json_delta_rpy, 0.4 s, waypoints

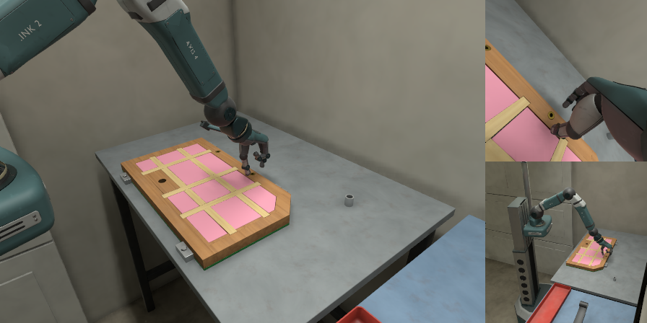R 656 -90 58, 2 -2 -100, 99 -15 3, 27, tips 14 15 125, 15 70 125, 7 43 74. Base. Camera 11 -601 524, 66 58 -48, 64 -77 -5

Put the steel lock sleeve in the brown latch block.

{"arm": {"position": {"x": 34.0, "y": -148.6, "z": 13.1}, "rotation": {"roll": 0.3, "pitch": 0.7, "yaw": -12.0}, "grip": 0.21, "thumb": {"thumb_x": 1.0, "thumb_y": 6.1, "thumb_z": 0.0}, "index": {"index_x": -0.1, "index_y": 1.1, "index_z": 0.0}, "middle": {"middle_x": 0.0, "middle_y": 0.0, "middle_z": 0.1}}}
